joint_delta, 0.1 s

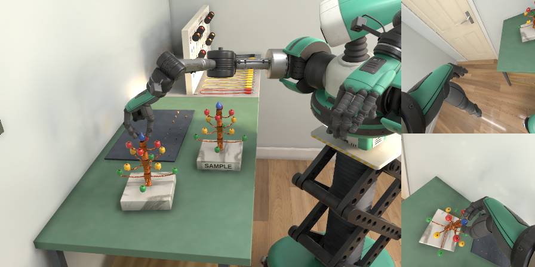R joints 105 27 -76 65 -129 96 -110, 687 -209 1046, 0 0 -100, 77 -63 0, 20, tips 14 29 125, 24 64 125, 6 64 126, -10 41 61, -22 40 55. L joints 104 69 -41 121 89 -111 47, 401 269 1187, 0 0 -100, -100 0 0, 96, tips 15 12 123, 21 -106 124, 4 -106 125, -13 -107 122, -28 -104 102. Torso joints 203. Base. Camera 996 698 1537, -43 -77 -47, -86 51 -6

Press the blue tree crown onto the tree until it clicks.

R525494506490509520485516t501490499i500510500m500509499r500500502l500500502 L500500501500501500500500 B500500500
